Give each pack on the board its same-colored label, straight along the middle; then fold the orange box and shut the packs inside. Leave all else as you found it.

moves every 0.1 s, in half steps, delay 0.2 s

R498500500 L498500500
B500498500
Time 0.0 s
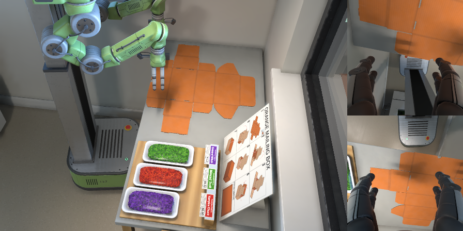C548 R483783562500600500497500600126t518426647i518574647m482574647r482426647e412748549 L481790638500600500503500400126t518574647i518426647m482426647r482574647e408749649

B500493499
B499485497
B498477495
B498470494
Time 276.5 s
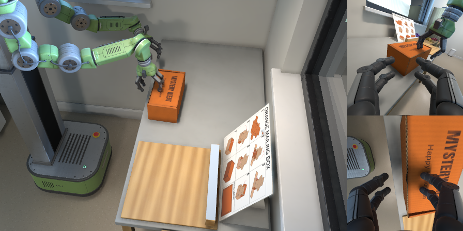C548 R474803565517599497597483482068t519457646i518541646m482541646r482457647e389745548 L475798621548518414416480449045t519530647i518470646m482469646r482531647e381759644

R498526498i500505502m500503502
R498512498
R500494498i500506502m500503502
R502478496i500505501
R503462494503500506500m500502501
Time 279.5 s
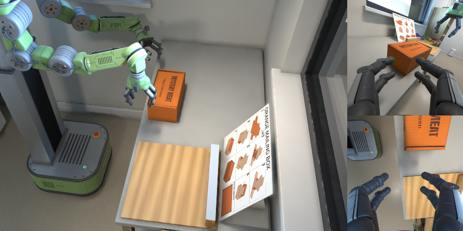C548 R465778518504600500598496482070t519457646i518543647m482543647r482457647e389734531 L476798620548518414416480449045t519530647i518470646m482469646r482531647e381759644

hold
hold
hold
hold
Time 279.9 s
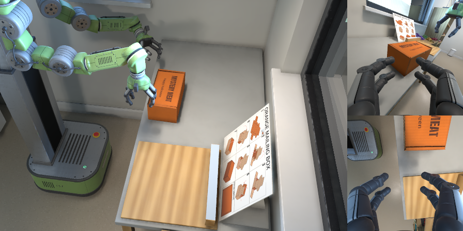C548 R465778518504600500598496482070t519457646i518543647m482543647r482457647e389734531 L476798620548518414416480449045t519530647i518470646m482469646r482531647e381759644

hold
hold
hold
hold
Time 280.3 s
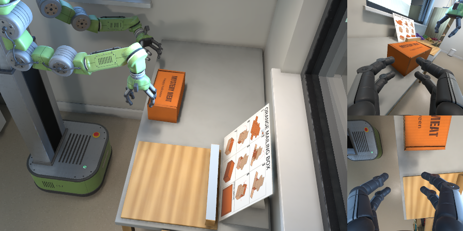C548 R465778518504600500598496482070t519457646i518543647m482543647r482457647e389734531 L476798620548518414416480449045t519530647i518470646m482469646r482531647e381759644

done
